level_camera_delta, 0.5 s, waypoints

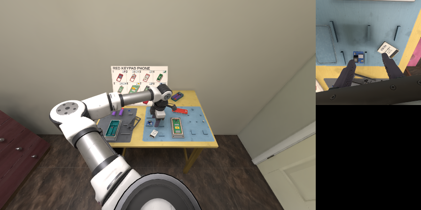R -18 523 413, -21 98 -1, 24 4 -97, 60. Base. Head 0 43. Camera 585, 0 68 73, 100 0 0

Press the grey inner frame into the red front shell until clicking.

R379516519523416491500 B500500500
